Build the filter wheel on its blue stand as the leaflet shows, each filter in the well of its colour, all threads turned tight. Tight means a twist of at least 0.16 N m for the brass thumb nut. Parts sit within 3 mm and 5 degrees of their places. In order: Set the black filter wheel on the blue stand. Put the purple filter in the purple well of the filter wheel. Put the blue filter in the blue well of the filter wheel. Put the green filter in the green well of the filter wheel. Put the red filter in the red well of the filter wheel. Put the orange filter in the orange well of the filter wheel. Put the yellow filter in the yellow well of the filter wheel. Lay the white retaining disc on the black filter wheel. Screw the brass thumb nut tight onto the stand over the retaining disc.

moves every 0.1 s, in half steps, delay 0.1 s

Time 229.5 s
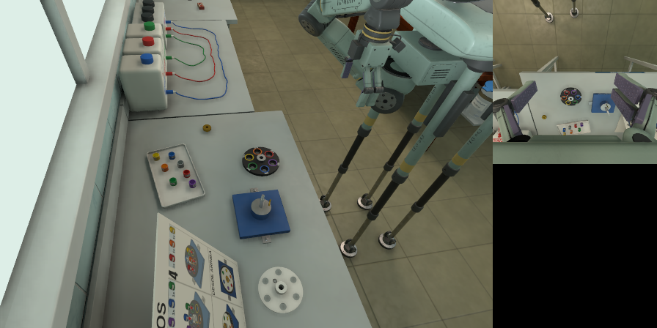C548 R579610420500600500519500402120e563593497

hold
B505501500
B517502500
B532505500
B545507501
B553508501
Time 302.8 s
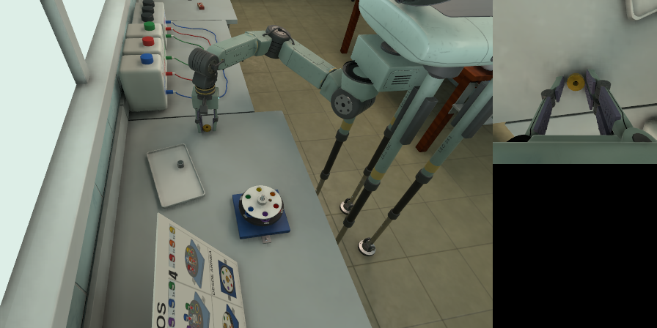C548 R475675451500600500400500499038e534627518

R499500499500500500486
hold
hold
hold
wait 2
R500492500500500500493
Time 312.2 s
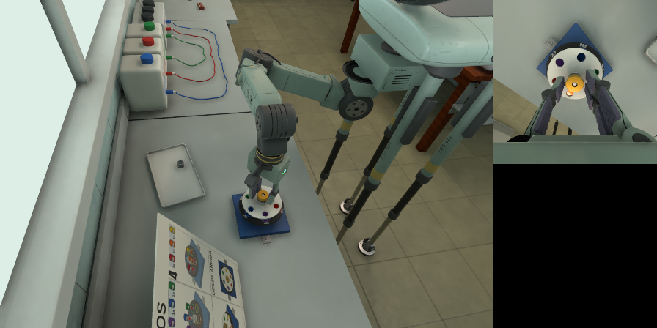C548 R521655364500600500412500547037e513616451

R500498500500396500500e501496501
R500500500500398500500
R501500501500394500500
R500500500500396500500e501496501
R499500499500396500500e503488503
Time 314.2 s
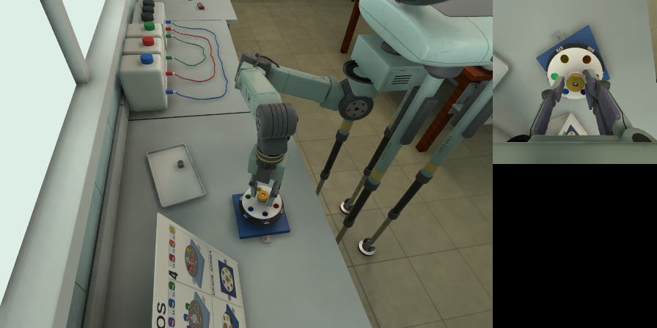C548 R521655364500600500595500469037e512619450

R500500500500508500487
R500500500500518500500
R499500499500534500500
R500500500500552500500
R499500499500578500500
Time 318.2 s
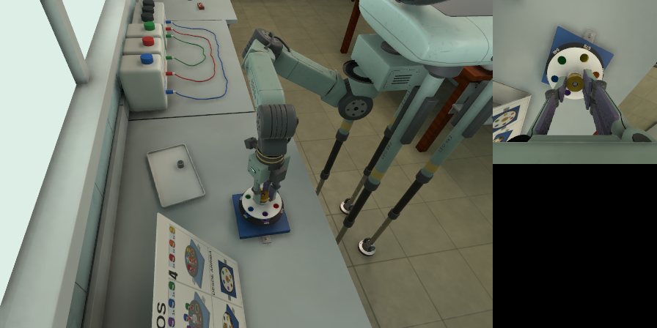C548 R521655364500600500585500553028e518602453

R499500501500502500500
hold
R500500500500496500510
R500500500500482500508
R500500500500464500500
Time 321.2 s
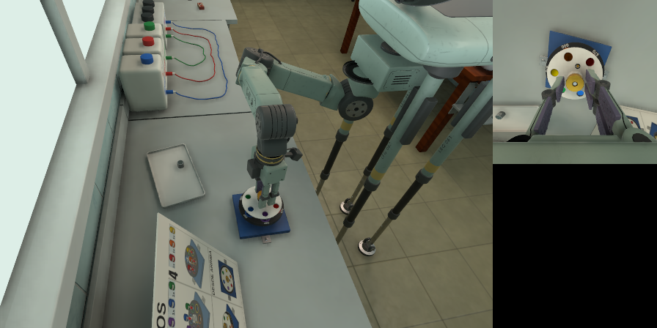C548 R521655364500600500549500413036e513615451

R500500500500400500500e501494501
R500500500500420500500
R500500500500442500500
R500502500500468500500
R500500500
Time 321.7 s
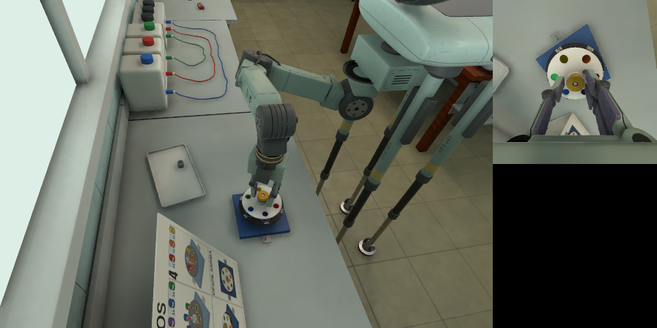C548 R521655364500600500595500469036e513617451

hold
hold
R501500499500508500487
R501500499500516500500
R500500500500534500500
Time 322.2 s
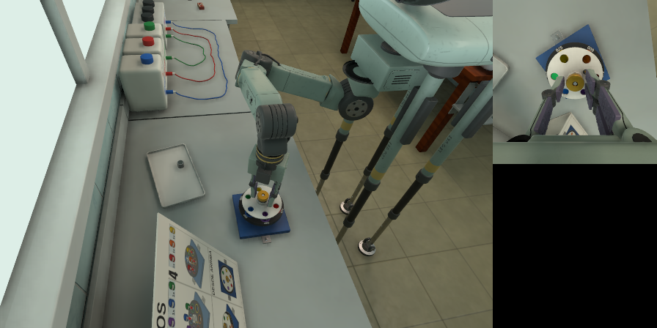C548 R521655364500600500594500467035e512617451

R500500500500554500500
R500500500500578500500
R500500500500598500500
R500500500500606500494
R500500500500610500500
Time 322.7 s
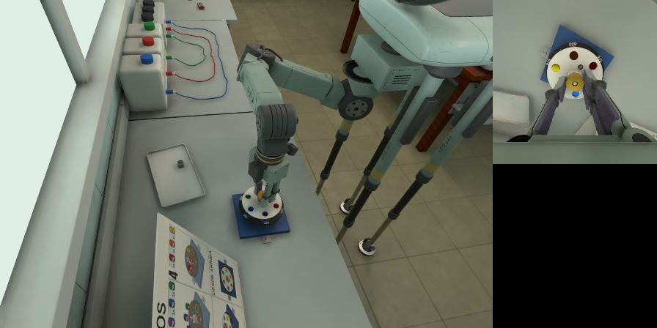C548 R521655364500600500552500415028e514613452

R500500500500610500500
R501500499500610500500e504490501
R501500499500608500500
R500500497500608500500e500500497
R500500497500608500500
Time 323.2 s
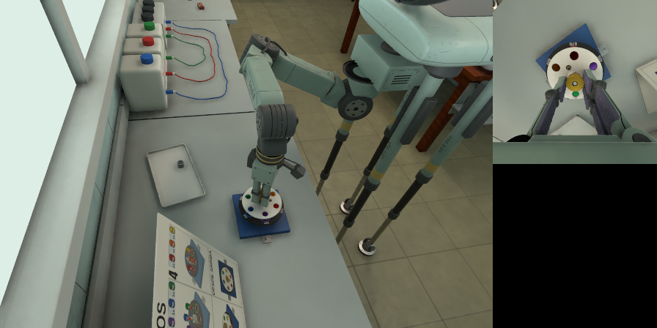C548 R521655364500600500454500411028e516607453

R500500497500610500500e499504499
R500500497500608500500e497506500
R500500497500610500500e497506500
R500500497499610501500e499502501
R500500497499610501500e501498501
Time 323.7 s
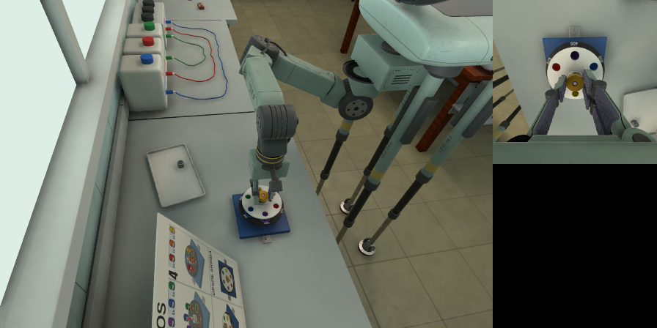C548 R521655364500600501400500494028e516607453

R497500497499610501500e500502500
R497500497500610500500
R497500497499610501500e500500500
R497500497499608501500e499502501
R497500497499608501500e496510499
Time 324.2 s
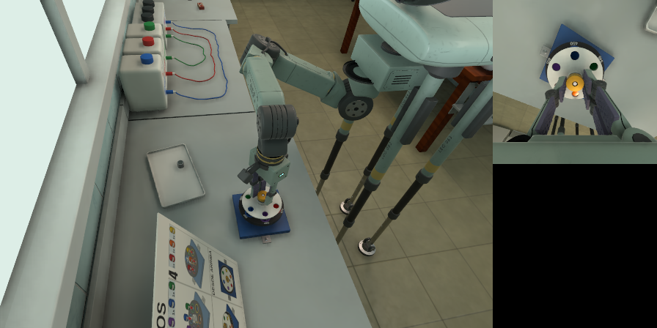C548 R521655364500600500444500583028e516607453

R499500499500608500500
R497500500500608500500e500500500
R497500500500612500500e499504499
R497500500501610501500e501496501
R497500500501604501500e500500497
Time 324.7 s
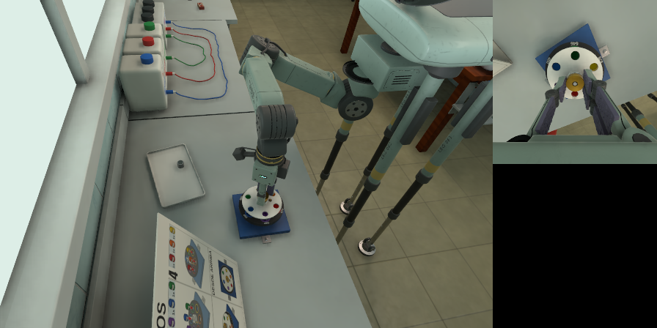C548 R521655364501600500551500586028e516607453

R497500500501586501500
R497500500500560500500e504492501
R497500500500532500500
hold
R499500501500502500500
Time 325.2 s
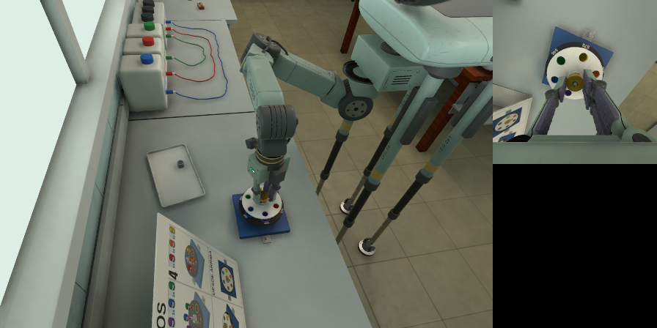C548 R521655363500600500585500552028e517606453

hold
hold
R499500501501482501510
R500500500501462501508
R500500500500432500500
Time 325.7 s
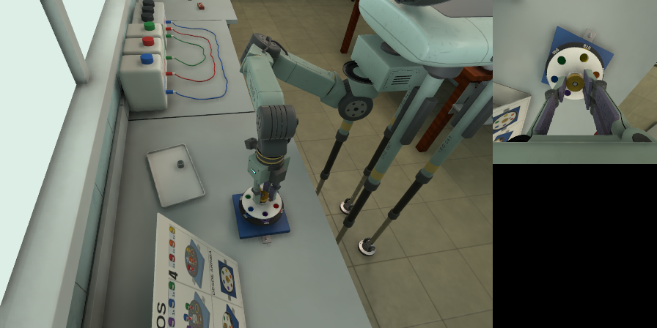C548 R521655364500600500578500563034e516607453

R499500499499408499500
R500500500500396500500
R500500500500396500500e487534493
R500500500500396500500
R500500500500396500500
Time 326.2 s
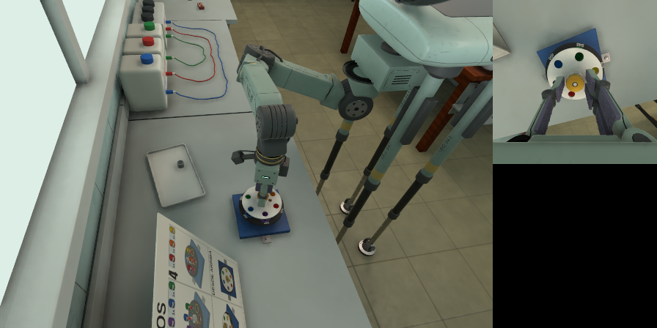C548 R521655364500600500496500600036e513615451

R501500499500396500500e499504499
R500500500500396500500
R499500501500398500500e499506499
R500502500500396500500e503492503
R500500500500396500500
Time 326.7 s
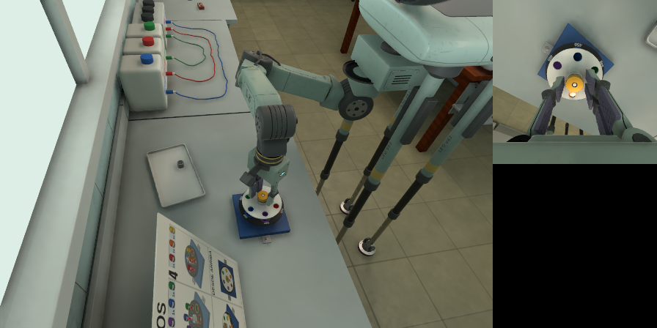C548 R521655363500600500415500552036e513616451

R501498501500394500500e501494504
R500502500500396500500e501494504
R500500500500396500500
R500500500500396500500e499506499
R500500500500396500500e503492503
